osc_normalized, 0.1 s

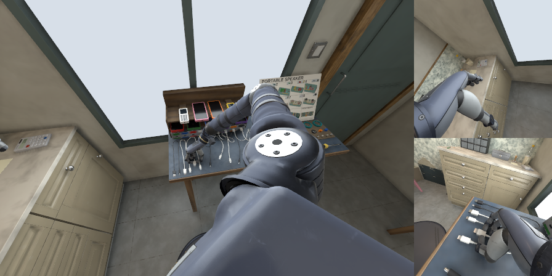R 397 -339 -4, -28 32 -91, 69 72 4, 4, tips 20 33 106, 18 60 108, 6 44 67, -10 42 59, -21 40 54. L 607 61 454, 0 0 -100, -100 0 0, 96, tips 15 12 123, 21 -106 124, 4 -106 125, -13 -107 122, -28 -104 102. Base. Head -53 50. Camera 96 -61 691, 39 -51 -76, -79 -61 0

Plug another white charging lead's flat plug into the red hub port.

[0.000, 0.000, 0.007, 0.000, 0.000, 0.000, 0.99, 0.000, 0.000, 0.000, 0.000, 0.000, 0.000, 0.000, 0.003, -0.011, 0.000, 0.002, -0.009, 0.000, 0.004, -0.008, 0.000, 0.000, 0.000, 0.000, 0.000, 0.000, -1.00, 0.000, 0.000, 0.000, 0.000, 0.000, 0.000, 0.000, 0.000, 0.000, 0.000, 0.000, 0.000, 0.000, 0.000, 0.000, 0.000, 0.000, 0.000, 0.000, 0.000]
